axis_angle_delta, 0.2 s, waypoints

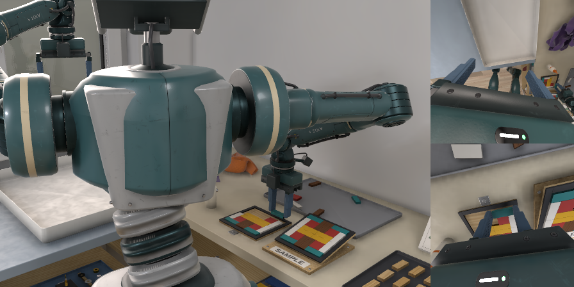R 284 -396 38, 0 0 -100, -92 -40 0, 44. L 527 148 376, 0 0 -100, 0 -100 0, 110. Base. Camera -805 153 611, 91 -30 -30, -31 -95 1

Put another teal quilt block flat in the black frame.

right position: 0.0 0.0 -0.3; rotation: 0.06 0.04 -1.00 0.1; gripper: 4.2
base: 0.0 0.0 0.0
